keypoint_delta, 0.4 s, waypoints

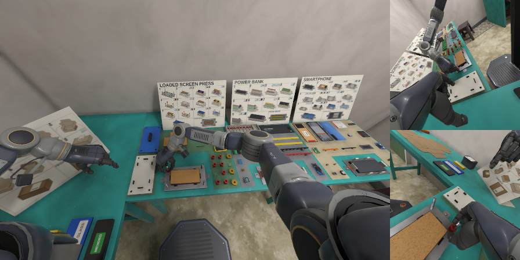R -140 639 285, 7 98 -17, -92 0 -39, 12, tips 15 28 124, 16 66 125, 7 44 64, -10 43 56, -22 41 52. L -366 497 223, 1 100 0, -97 1 -26, 54, tips 15 0 124, 15 -94 125, 6 -44 74, -10 -40 66, -21 -40 59. Base. Camera 667, 0 76 65, 100 0 0

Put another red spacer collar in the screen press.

R505454499504501502496501499t500498501i499502501m500499509r500497509l501498507 L500500500495500499504500501i500500500m500500499r500500499l500500500 B500500500
